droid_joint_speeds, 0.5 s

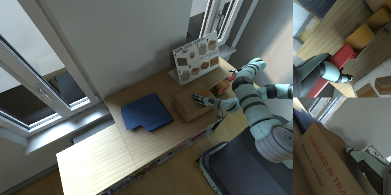R joints 54 2 -69 88 19 -89 97, 444 162 74, 31 11 -94, 89 33 33, 25, tips 46 87 62, 22 120 82, 4 129 85. L joints 95 -5 -88 53 88 -78 -67, 533 -166 130, 89 2 -45, 44 14 88, 0, tips 19 -21 107, 17 -30 71, 3 -26 66. Torso joints 279. Base. Camera 119 683 983, 52 -20 -83, -46 -89 -7

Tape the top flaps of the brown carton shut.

[0.00, 0.00, 0.00, 0.00, 0.00, 0.00, 0.00, 0.88, 0.000, 0.000, 0.000, 0.000, 0.000, 0.000, 0.000, -0.002, 0.002, 0.01, -0.07, -0.02, -0.10, 0.03, -0.07, -0.02, 1.00, -0.024, -0.001, -0.002, 0.000, 0.000, 0.000, 0.000, 0.000, 0.000, 0.000, 0.000, 0.000, 0.000]
